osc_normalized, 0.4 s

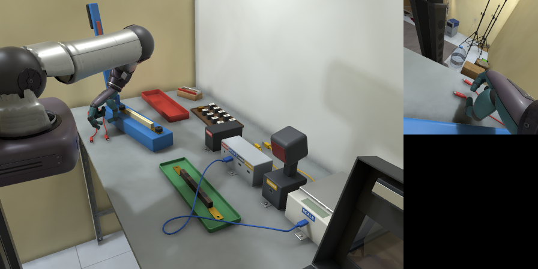R 291 443 48, 0 -26 -97, -100 -2 1, 23, tips 18 31 106, 18 63 108, 4 74 125, -10 40 66, -21 40 59. Base. Camera 127 -727 583, 38 80 -46, 90 -43 0

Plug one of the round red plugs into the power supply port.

[0.004, 0.000, 0.000, 0.003, -0.003, 0.000, 0.64, 0.000, 0.000, 0.000, 0.000, 0.000, 0.000, -0.004, -0.086, -0.019, 0.000, 0.000, 0.000, 0.000, 0.000, 0.000, 0.000, 0.000, 0.000]
